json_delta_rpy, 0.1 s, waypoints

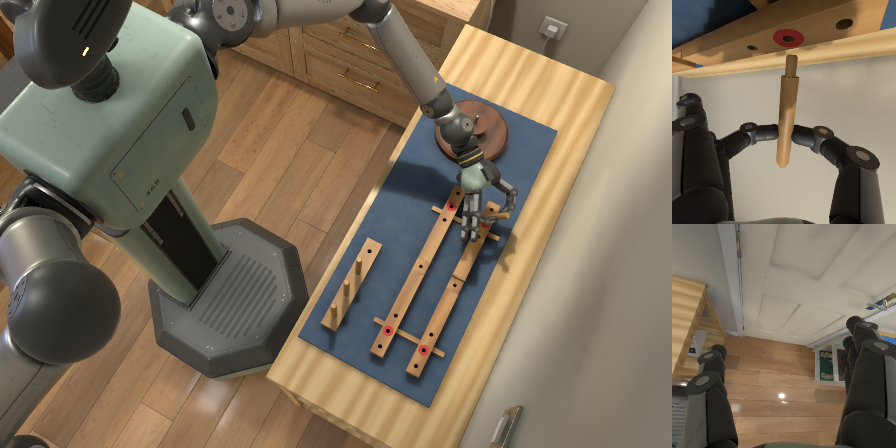R 446 -490 455, 74 -11 -67, 17 -92 34, 126, tips 0 -75 145, 23 74 147, 0 74 147, -23 74 147. L 664 379 114, 79 -45 -42, 49 87 0, 10, tips 0 16 128, 23 -90 140, 0 -12 130, -23 -86 142. Base. Camera 614 -245 1417, -19 30 -93, 86 51 -1

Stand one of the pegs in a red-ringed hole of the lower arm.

{"right": {"position": {"x": -0.6, "y": 0.1, "z": 0.3}, "rotation": {"roll": 0.0, "pitch": -0.1, "yaw": 0.0}}, "left": {"position": {"x": 4.2, "y": -6.7, "z": -7.3}, "rotation": {"roll": 0.6, "pitch": 0.1, "yaw": -0.1}, "grip": 0.00, "thumb": {"thumb_x": 0.0, "thumb_y": -4.2, "thumb_z": -1.7}, "index": {"index_x": 0.0, "index_y": 0.3, "index_z": 0.2}, "middle": {"middle_x": 0.0, "middle_y": 7.4, "middle_z": -3.6}, "ring": {"ring_x": 0.0, "ring_y": -4.1, "ring_z": -2.6}}, "base": {"forward": -0.2, "left": 0.1, "turn_left": 0.0}}
